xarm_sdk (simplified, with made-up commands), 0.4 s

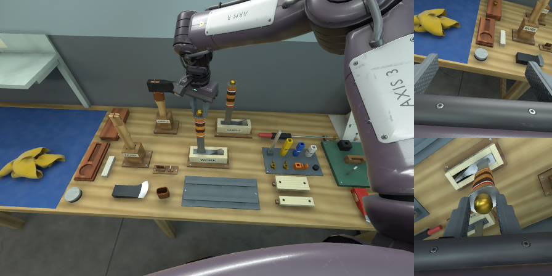R 592 -97 304, 0 0 -100, 65 76 0, 32. L 264 542 304, 88 -24 -42, -22 -97 10, 110. Base. Head -13 52. Camera 127 -13 759, 60 -14 -79, -22 -97 0
right.set_servo_cartesian([591.8, -96.6, 304.5, -179.9, -0.1, 139.5])
right.set_gripper_position(246)
left.set_servo_cartesian([264.5, 542.0, 304.2, 166.0, -64.4, 0.1])
left.set_gripper_position(850)
base.move(0.0, 0.0, 0.0)
head.move(-13.0, 51.9)

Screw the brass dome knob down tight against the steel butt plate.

right.set_servo_cartesian([591.9, -96.2, 304.5, -179.8, -0.1, 139.4])
right.set_gripper_position(130)
left.set_servo_cartesian([264.8, 541.7, 304.2, 166.2, -64.5, 0.0])
base.move(-0.2, 0.0, 0.0)
